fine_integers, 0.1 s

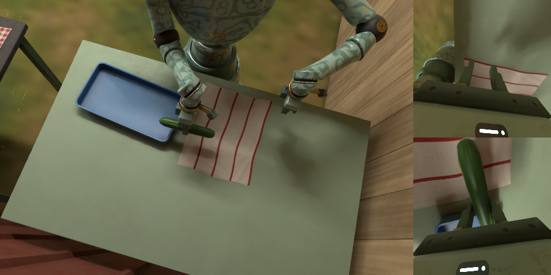R 468 -112 85, 27 -7 -96, 93 -25 28, 37. L 395 251 122, 0 0 -100, 95 -32 0, 36. Base. Camera 866 -109 1250, -29 6 -95, 1 100 6
46826,-11213,8457,23052,17696,2510,3670,39496,25097,12229,25502,18296,-65,3582,0,0,0

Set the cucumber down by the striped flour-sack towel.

45029,-5283,8617,23294,17554,2410,3272,39489,25080,12226,25497,18294,-62,3582,0,4,0
